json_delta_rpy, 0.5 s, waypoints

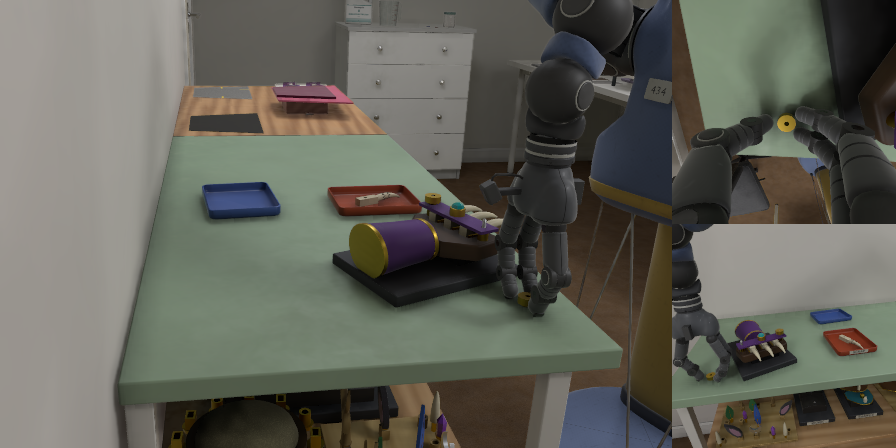R 722 193 842, 0 0 -100, -36 -93 0, 28, tips 0 -26 177, 15 24 178, -15 24 178. Camera 1366 749 1225, -49 -80 -34, -86 51 3

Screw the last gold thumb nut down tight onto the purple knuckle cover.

{"arm": {"position": {"x": 0.2, "y": -0.1, "z": -0.9}, "rotation": {"roll": -0.1, "pitch": -0.1, "yaw": -0.1}, "grip": 0.10, "thumb": {"thumb_x": 0.0, "thumb_y": 7.4, "thumb_z": 0.1}, "index": {"index_x": 0.0, "index_y": -6.3, "index_z": 0.0}, "middle": {"middle_x": 0.0, "middle_y": -8.9, "middle_z": 0.1}}}
